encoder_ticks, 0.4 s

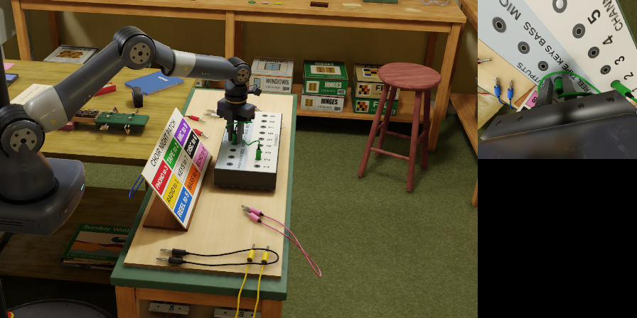R joints -36 66 39 0 74 152, 574 379 94, 0 0 -100, 90 -43 0, 21. Torso joints 529. Base. Camera 772 -1329 998, -9 86 -49, 99 12 2
1633,2803,2495,2045,2892,3774,21,529,0,0,2048

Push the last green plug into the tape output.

1636,2789,2513,2044,2887,3772,21,529,0,0,2048
